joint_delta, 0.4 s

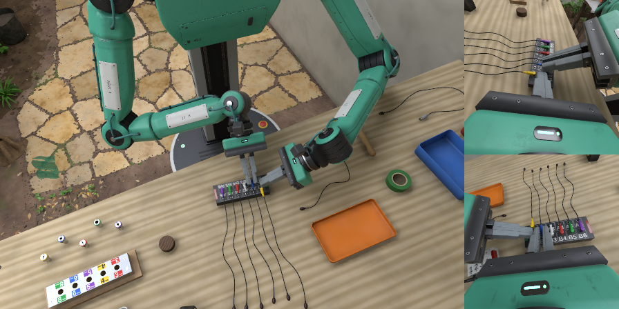R joints 18 18 -64 122 -27 -92 -115, 479 -35 43, 82 -5 -58, -7 -100 0, 6. L joints 30 31 -50 103 -94 58 -55, 493 -2 35, -5 -84 -54, -100 7 -2, 0. Torso joints 648. Camera 890 -166 865, -52 11 -85, 28 96 -5

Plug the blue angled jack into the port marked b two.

R495503498485500516510494 L501496488488482505507500 T498
